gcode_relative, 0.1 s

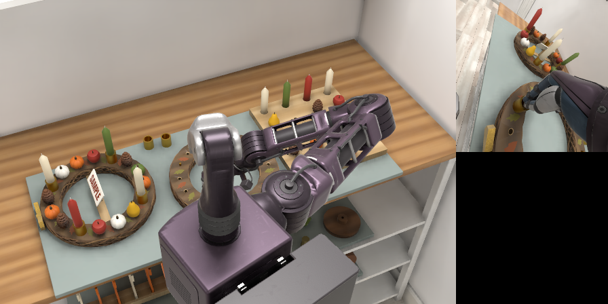R 358 -202 948, 0 0 -100, 75 66 0, 0, tips 12 34 105, 20 41 105, 5 41 105, -8 34 54, -18 33 48. Base. Camera -422 320 2074, 56 -41 -72, -60 -80 -1

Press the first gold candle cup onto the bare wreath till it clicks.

G91 G1 X0.5 Y0.0 Z-3.4
M100 (thumb) 0.0 -2.1 1.2
M100 (index) 0.3 0.6 1.2
M100 (middle) -0.1 0.1 1.1
M100 (little) -0.3 1.0 -1.0
